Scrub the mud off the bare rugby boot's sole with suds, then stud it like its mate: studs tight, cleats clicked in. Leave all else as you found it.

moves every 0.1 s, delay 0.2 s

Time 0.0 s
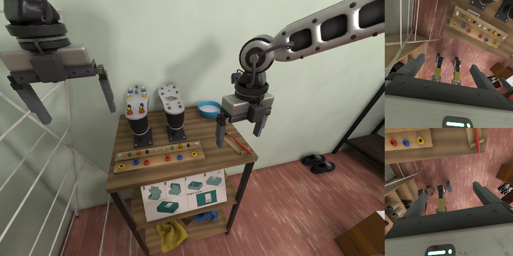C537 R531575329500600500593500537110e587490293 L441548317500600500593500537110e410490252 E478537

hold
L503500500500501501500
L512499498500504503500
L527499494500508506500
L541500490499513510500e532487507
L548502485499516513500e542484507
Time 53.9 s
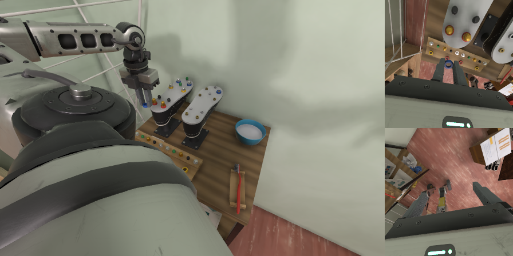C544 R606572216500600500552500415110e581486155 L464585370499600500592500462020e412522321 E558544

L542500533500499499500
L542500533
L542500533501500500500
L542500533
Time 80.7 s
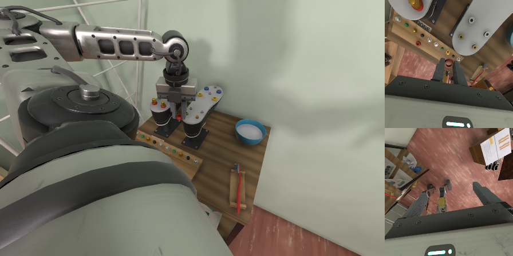C544 R606571216500600500552500415110e581486155 L496586355500600499599500486020e425526335 E558544

L524505515
L512504508
L504501502
hold
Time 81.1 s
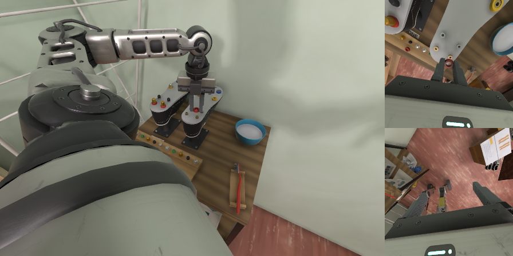C544 R606571216500600500552500415110e581486155 L505587360500600499599500486020e435531343 E558544

hold
hold
hold
hold
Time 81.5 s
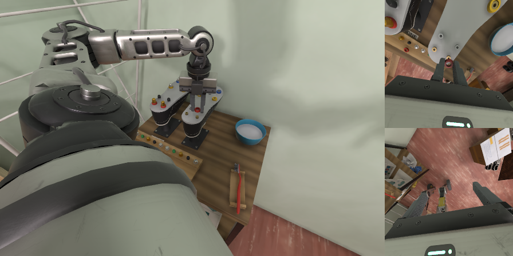C544 R606571216500600500552500415110e581486155 L505587360500600500599500486020e435531343 E558544

L500507500
L499514500
L500515500
L500512500
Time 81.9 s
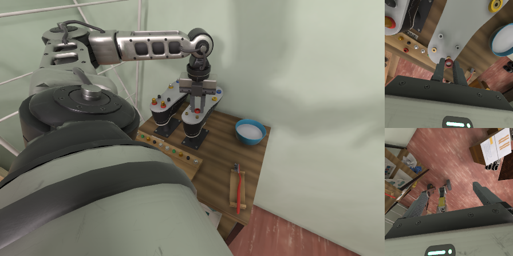C544 R606571216500600500552500415110e581486155 L505590360500600500599500486020e435531343 E558544

L500510500
L500507500
L500505500
L500503500
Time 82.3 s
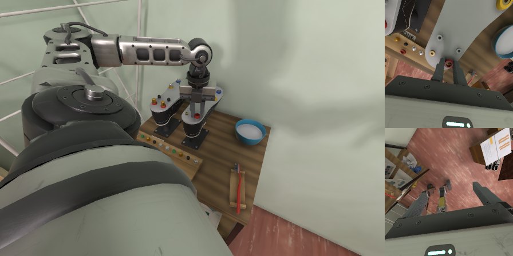C544 R606571216500600500552500415110e581486155 L505594360500600500599500486020e435532343 E558544

hold
hold
L500500500500501500510
hold
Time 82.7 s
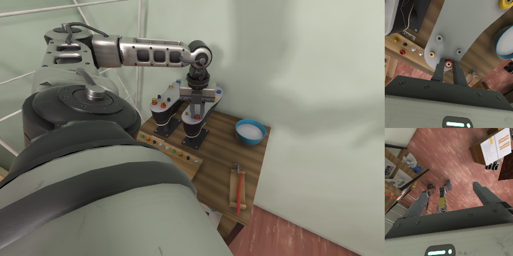C544 R606571216500600500552500415110e581486155 L505595360500600500599500486020e435532343 E558544

hold
hold
L500499500
L500494500
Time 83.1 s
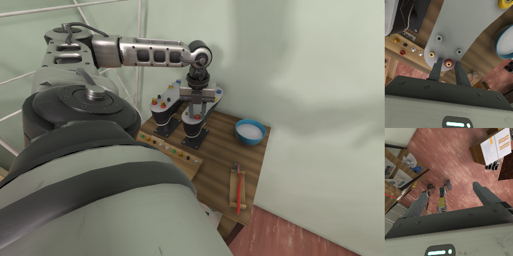C544 R606571216500600500552500415110e581486155 L505595360500600500599500485030e435532343 E558544

L499488500
L494479499
L487474497
L473481494500499500500
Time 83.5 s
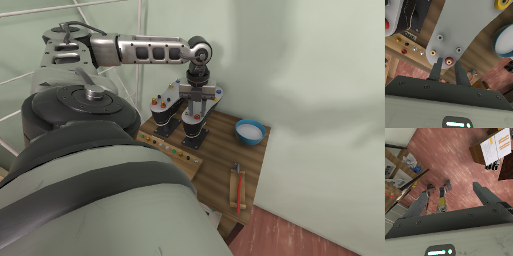C544 R606571216500600500552500415110e581486155 L503588360500600500599500485030e434531342 E558544

L460491491e466482473
L453500489e463482466
L453505489e467483464
L454511490e471484463
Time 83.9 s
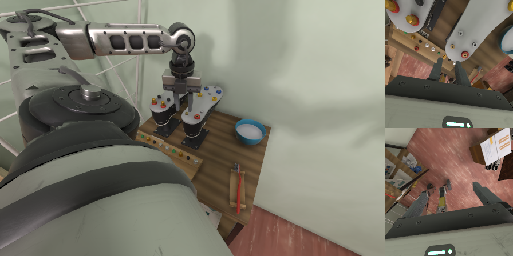C544 R606571216500600500552500415110e581486155 L485585356500600500599500486030e421524331 E558544

L455515490e477484464
L458521491e481487467
L461527492e486492473
L467533493e491496482
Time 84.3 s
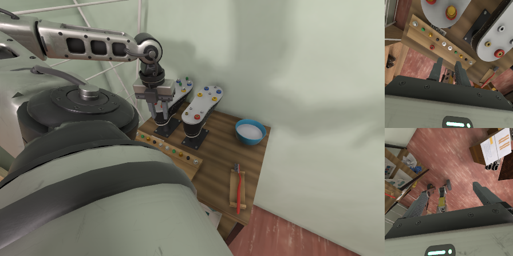C544 R606571216500600500552500415110e581486155 L468592353500600500599500486030e409517316 E558544

L473538494e496499492
L480543496e501502503
L486545498e504507511
L492540499
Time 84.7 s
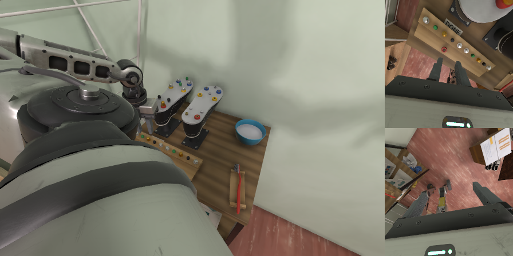C544 R606572216500600500552500415110e581486155 L456609350500600500599500486030e407517312 E558544

L497532499
L499518499
hold
L500500500
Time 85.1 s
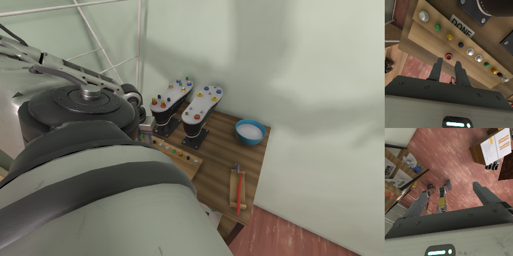C544 R606571216500600500552500415110e581486155 L454622350500600500599500486030e410520317 E558544

hold
hold
hold
hold
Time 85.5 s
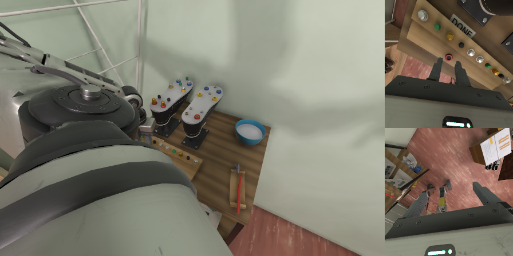C544 R606571216500600500552500415110e581486155 L454622350500600500599500486030e410520318 E558544

L500511500
L500521500
L500520500
L500513500500499500500
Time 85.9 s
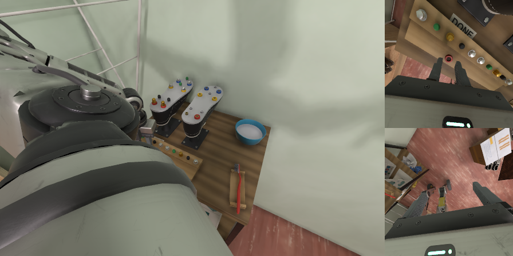C544 R606571216500600500552500415110e581486155 L454628350500600500599500486030e412521321 E558544

L500506500
hold
hold
L500500500500500500469
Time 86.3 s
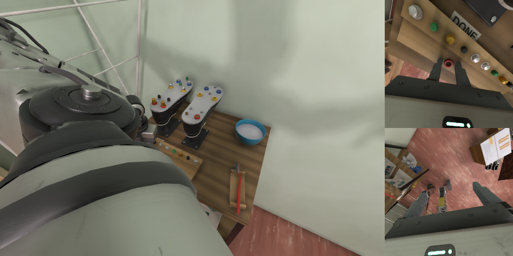C544 R606571216500600500552500415110e581486155 L454630350500600500599500487030e413522323 E558544

hold
hold
hold
hold
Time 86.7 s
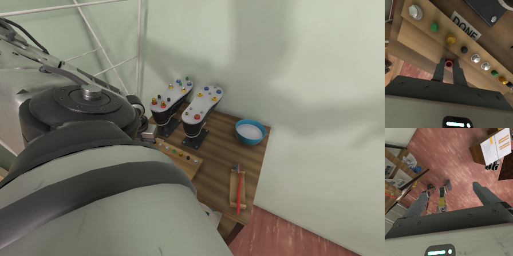C544 R606571216500600500552500415110e581486155 L454631350500600500599500487020e413522323 E558544

hold
L500495500e496500495
L500487500e493498490
L501474500
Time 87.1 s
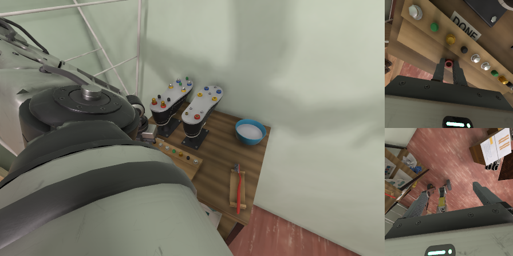C544 R606571216500600500552500415110e581486155 L454629350500600500599500487020e413522322 E558544

L502463501
L505455502
L509452503e492491482
L515453505e496497490
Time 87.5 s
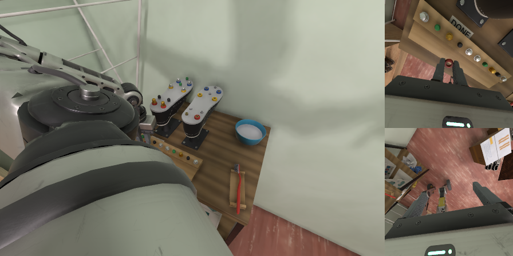C544 R606572216500600500552500415110e581486155 L455615350500600500599500487020e409518314 E558544

L521456508
L528460511
L534466514
L540474516500499500500
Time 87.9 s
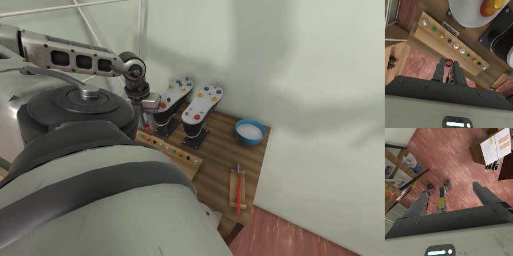C544 R606571216500600500552500415110e581486155 L464595354500600500599500487020e408517314 E558544

L544481518e524516538
L546489518e528520539
L546494518
L538500515
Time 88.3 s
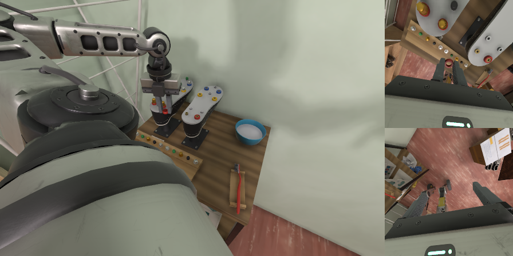C544 R606571216500600500552500415110e581486155 L485586362500600500599500488020e418523329 E558544

L528505511
L515504506
L505501502
hold
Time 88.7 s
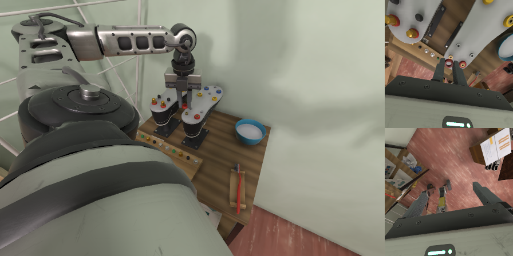C544 R606571216500600500552500415110e581486155 L495587365500600500599500488020e428528338 E558544

hold
hold
hold
hold
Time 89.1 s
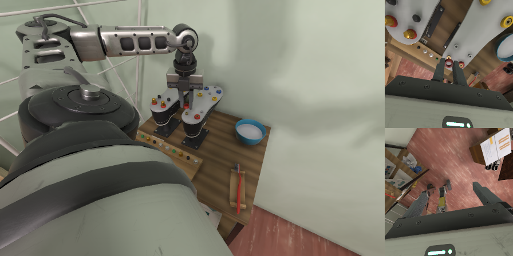C544 R606571216500600500552500415110e581486155 L495587366500600500599500488020e428528338 E558544

L500507500
L500514500
L499515500
L499513500
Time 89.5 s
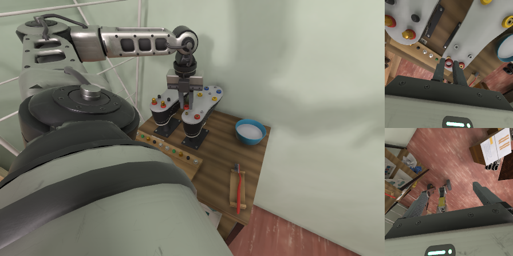C544 R606571216500600500552500415110e581486155 L495591366500600500599500488020e429528338 E558544

L500510500
L500507500
L500505500
L500503500
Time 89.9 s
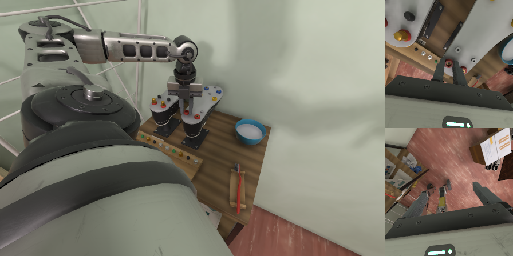C544 R606571216500600500552500415110e581486155 L495594366500600500599500488020e429528339 E558544

hold
hold
L500500500500500500510
hold
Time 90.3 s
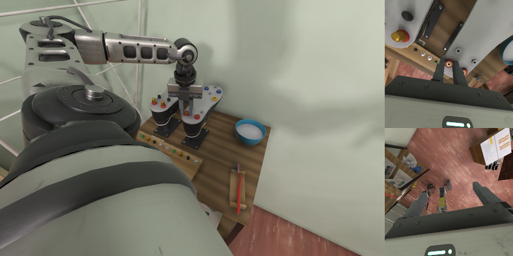C544 R606571216500600500552500415110e581486155 L495595366500600500599500488020e429528339 E558544

hold
hold
L500499500
L500494500
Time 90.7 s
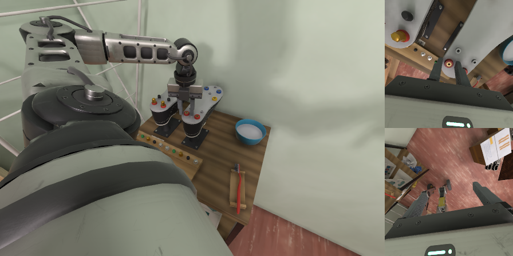C544 R606571216500600500552500415110e581486155 L495595366500600500599500488030e429528339 E558544

L498489499500498500490
L489489492500488500500
L477493483500478500500
L468502477500471500500
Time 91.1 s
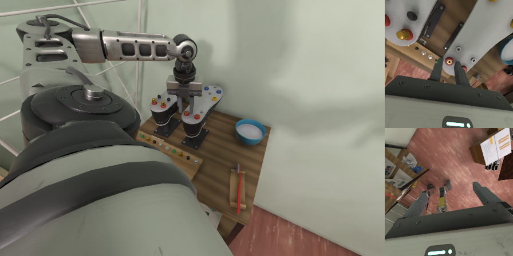C544 R606571216500600500552500415110e581486155 L492591363500600500600500500020e427527337 E558544

L465512474500467500500e472484470
L470527478500466500500
L479539484499466500500
L486547490499466500500
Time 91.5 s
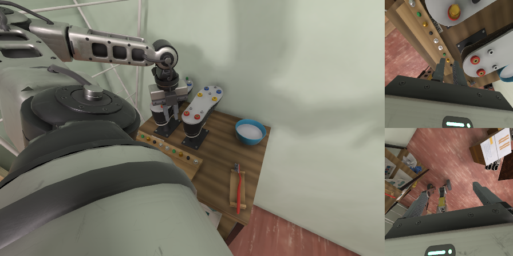C544 R606571216500600500552500415110e581486155 L478599353500600500588500548020e416520326 E558544

L492548495500467500500
L496543497500471500500
L498535499500476500500
L499520500500486500500
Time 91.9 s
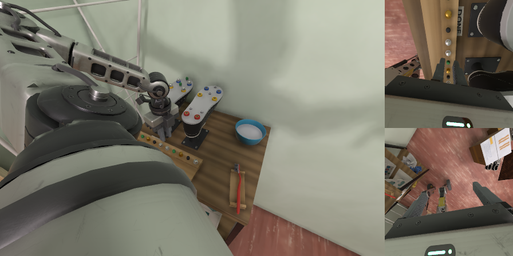C544 R606571216500600500552500415110e581486155 L475617351500600500560500580020e420521330 E558544

hold
hold
hold
hold
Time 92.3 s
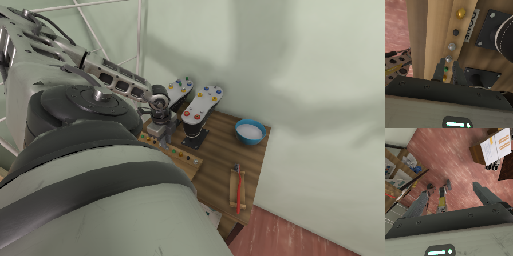C544 R606571215500600500552500415110e581486155 L474622351500600500550500587020e421523332 E558544

hold
hold
L501508500
L501515500
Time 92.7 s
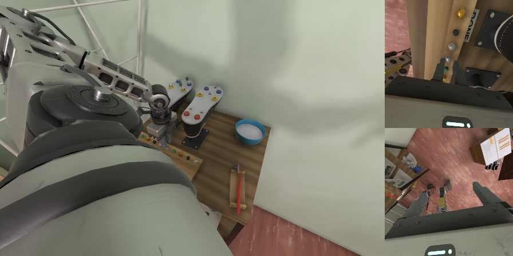C544 R606571216500600500552500415110e581486155 L475622351500600500550500586020e421523332 E558544

L500514500
L500509500
L499505500
L500502500
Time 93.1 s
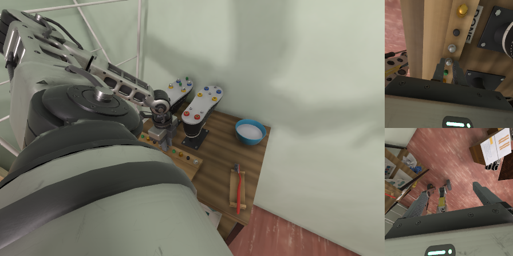C544 R606571215500600500552500415110e581486155 L475628351500600500550500586020e424525334 E558544

hold
L500500500500500500480
hold
hold
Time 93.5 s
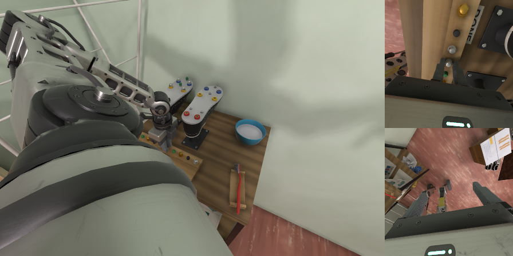C544 R606571216500600500552500415110e581486155 L475628351500600500550500586012e424525334 E558544

hold
hold
hold
L500494500
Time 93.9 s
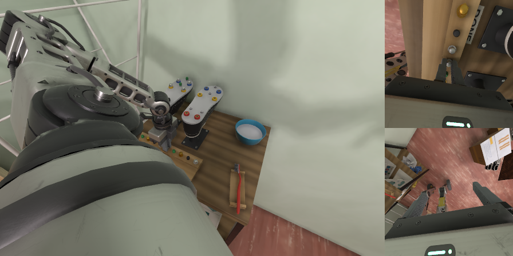C544 R606571216500600500552500415110e581486155 L475628351500600500550500586012e424525334 E558544

L500487500500497500500e491498492
L500478500500483500500
L500470500500469500500
L501465501500461500500
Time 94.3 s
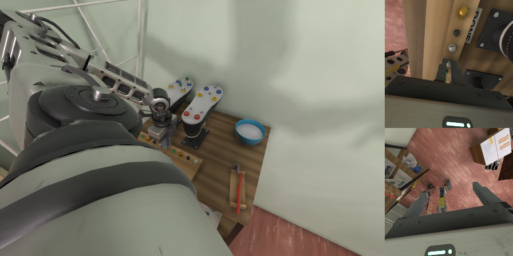C544 R606571216500600500552500415110e581486155 L475621351500600500534500594012e421524331 E558544

L503464502500458500500
L506464505500457500500
L509465509500457500500e496502496
L512468511500457500500e499506501
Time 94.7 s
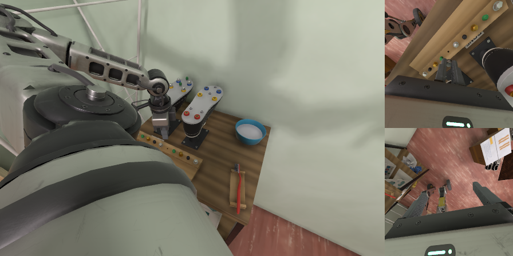C544 R606571216500600500552500415110e581486155 L476607353500600500479500598012e416520326 E558544

L515471515500457500500
L518475518500457500500
L521478520500457500500
L523482522500457500500
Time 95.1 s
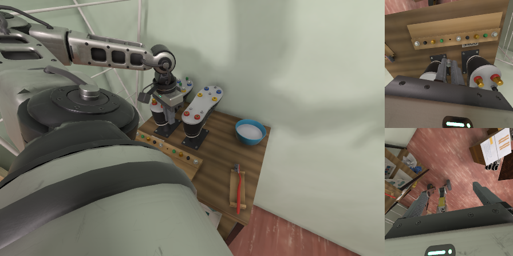C544 R606571216500600500552500415110e581486155 L484592360500600500419500558012e418523329 E558544

L524486523500457500500
L525489524500457500500
L526491525500457500500
L526494526500457500500
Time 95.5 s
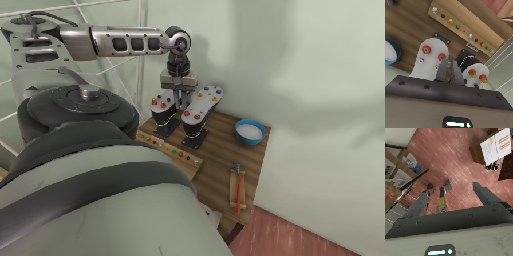C544 R606571216500600500552500415110e581486155 L495586370500600500400500497012e428528338 E558544

L527496526501457500500
L527497526501457500500
L526498525500457500500
L526500525500457500500e534507514
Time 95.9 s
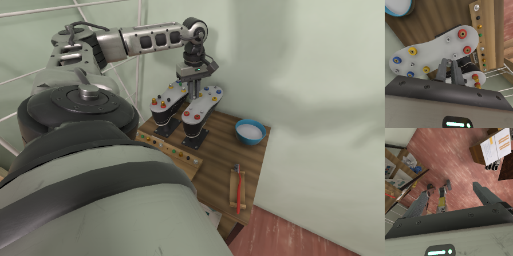C544 R606571216500600500552500415110e581486155 L505585380500600500418500443012e442534346 E558544

L527500526501457500500e535505511
L527499526501457500500
L526501526500457500500
L527500526501457500500
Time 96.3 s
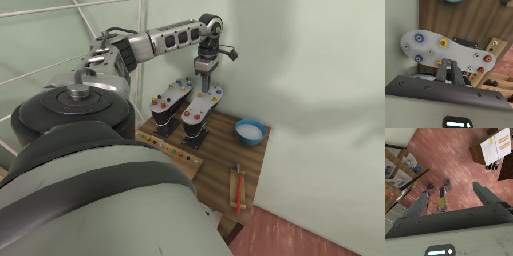C544 R606571216500600500552500415110e581486155 L519585392500600499478499402012e458537351 E558544

L526500525501458500500
L522503521501464500500
L517506517501472500500
L509504510501485500500
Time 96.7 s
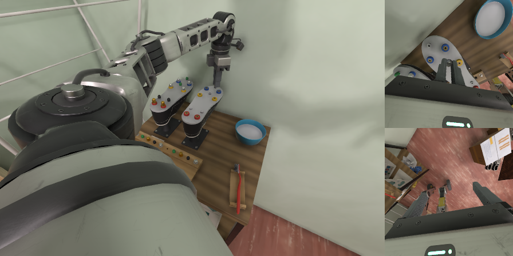C544 R606572216500600500552500415110e581486155 L528585401500600499531500405012e476538352 E558544

hold
L499500500500500500500
hold
L500500500
